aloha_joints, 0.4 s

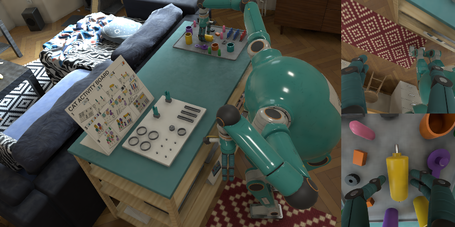R joints 101 113 -90 67 113 -80 -92, 398 -692 830, -2 0 -100, 38 92 0, 53, tips 0 -36 145, 12 34 146, -12 34 146. L joints 137 132 -62 136 -48 114 -46, 241 378 1007, 0 0 -100, 0 -100 0, 126, tips 0 75 145, 12 -74 147, -12 -74 147. Torso joints 330. Base. Camera 230 996 1923, 20 -66 -72, -98 -14 -14
[2.392, 2.297, -1.089, 2.370, -0.836, 1.998, -0.805, 1.00, 0.000, 0.075, 0.145, 0.012, -0.074, 0.147, -0.012, -0.074, 0.147, 1.755, 1.966, -1.563, 1.165, 1.973, -1.401, -1.605, 0.42, 0.000, -0.036, 0.145, 0.012, 0.034, 0.146, -0.012, 0.034, 0.146, 0.330, 0.000, 0.000, 0.000]

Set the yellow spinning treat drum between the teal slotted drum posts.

[2.392, 2.297, -1.089, 2.370, -0.836, 1.998, -0.805, 1.00, 0.000, 0.075, 0.145, 0.012, -0.074, 0.147, -0.012, -0.074, 0.147, 1.752, 1.968, -1.564, 1.168, 1.976, -1.397, -1.606, 0.35, 0.000, -0.031, 0.145, 0.012, 0.029, 0.146, -0.012, 0.029, 0.146, 0.330, 0.000, 0.000, 0.000]
